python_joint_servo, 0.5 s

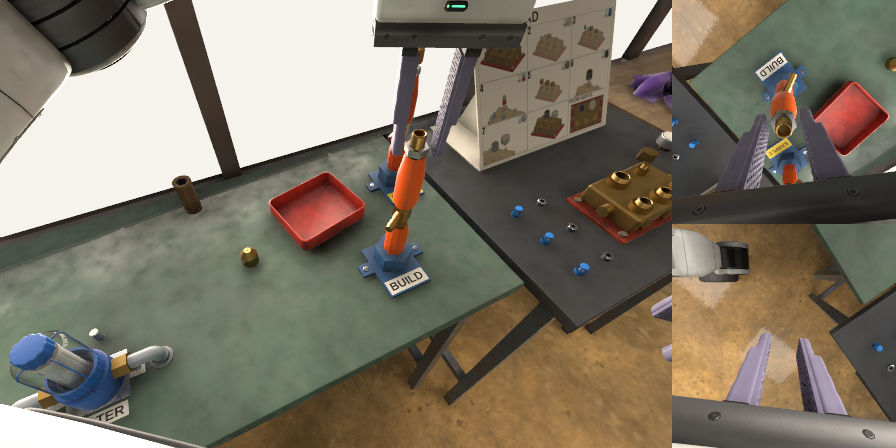R joints 146 61 -127 130 -63 86 157, 320 -257 219, 0 0 -100, 99 -14 0, 30. L joints 104 4 -81 67 99 -104 -105, 492 -12 258, 0 0 -100, -17 99 0, 37. Torso joints 297. Base. Head 12 50. Camera 145 16 502, 63 13 -77, 21 -98 0
right.servo_j([2.543, 1.072, -2.213, 2.269, -1.094, 1.505, 2.745])
right.gripper.move(0.030)
left.servo_j([1.814, 0.069, -1.418, 1.162, 1.733, -1.818, -1.837])
left.gripper.move(0.037)
torso.move(0.297)
base.move(0.000, 0.000, 0.000)
head.move(0.209, 0.874)

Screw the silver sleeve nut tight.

right.servo_j([2.541, 1.072, -2.215, 2.272, -1.097, 1.503, 2.746])
left.servo_j([1.852, 0.076, -1.481, 1.168, 1.788, -1.777, -0.748])
torso.move(0.299)
